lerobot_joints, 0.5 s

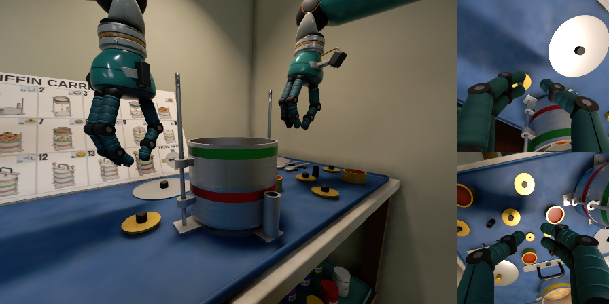R joints 130 89 -99 97 -65 87 116, 494 -336 160, -1 10 -100, -10 99 10, 22, tips 0 -20 146, 12 19 147, -12 19 147. L joints 129 43 -91 92 -70 80 28, 489 11 106, 0 0 -100, 70 -71 0, 20, tips 0 19 146, 12 -18 147, -12 -19 146. Torso joints 413. Base. Head -22 9. Camera 187 -34 152, 92 -36 -16, -37 -93 0
{"right_j1.pos": 129.9, "right_j2.pos": 89.2, "right_j3.pos": -98.9, "right_j4.pos": 96.9, "right_j5.pos": -64.7, "right_j6.pos": 86.9, "right_j7.pos": 116.1, "right_grip.pos": 18, "right_thumb_x.pos": 0.0, "right_thumb_y.pos": -20.4, "right_thumb_z.pos": 145.7, "right_index_x.pos": 11.5, "right_index_y.pos": 18.9, "right_index_z.pos": 146.9, "right_middle_x.pos": -11.5, "right_middle_y.pos": 18.8, "right_middle_z.pos": 146.8, "left_j1.pos": 128.8, "left_j2.pos": 42.9, "left_j3.pos": -91.4, "left_j4.pos": 92.2, "left_j5.pos": -70.2, "left_j6.pos": 80.1, "left_j7.pos": 28.1, "left_grip.pos": 16, "left_thumb_x.pos": 0.0, "left_thumb_y.pos": 19.3, "left_thumb_z.pos": 145.8, "left_index_x.pos": 11.5, "left_index_y.pos": -17.8, "left_index_z.pos": 146.5, "left_middle_x.pos": -11.5, "left_middle_y.pos": -18.5, "left_middle_z.pos": 146.4, "t1.pos": 413.3, "forward.pos": 0.0, "left.pos": 0.0, "turn_left.pos": 0.0, "pan.pos": -21.5, "tilt.pos": 9.1}

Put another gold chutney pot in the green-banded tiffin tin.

{"right_j1.pos": 122.8, "right_j2.pos": 102.1, "right_j3.pos": -100.1, "right_j4.pos": 94.5, "right_j5.pos": -68.3, "right_j6.pos": 84.4, "right_j7.pos": 113.1, "right_grip.pos": 17, "right_thumb_x.pos": 0.0, "right_thumb_y.pos": -20.5, "right_thumb_z.pos": 145.6, "right_index_x.pos": 11.5, "right_index_y.pos": 19.2, "right_index_z.pos": 146.9, "right_middle_x.pos": -11.5, "right_middle_y.pos": 18.4, "right_middle_z.pos": 146.1, "left_j1.pos": 128.8, "left_j2.pos": 42.9, "left_j3.pos": -91.5, "left_j4.pos": 92.2, "left_j5.pos": -70.2, "left_j6.pos": 80.1, "left_j7.pos": 28.1, "left_grip.pos": 16, "left_thumb_x.pos": 0.0, "left_thumb_y.pos": 19.6, "left_thumb_z.pos": 145.9, "left_index_x.pos": 11.5, "left_index_y.pos": -18.2, "left_index_z.pos": 146.6, "left_middle_x.pos": -11.5, "left_middle_y.pos": -18.7, "left_middle_z.pos": 146.4, "t1.pos": 413.4, "forward.pos": 0.0, "left.pos": -0.2, "turn_left.pos": 0.0, "pan.pos": -21.6, "tilt.pos": 9.1}
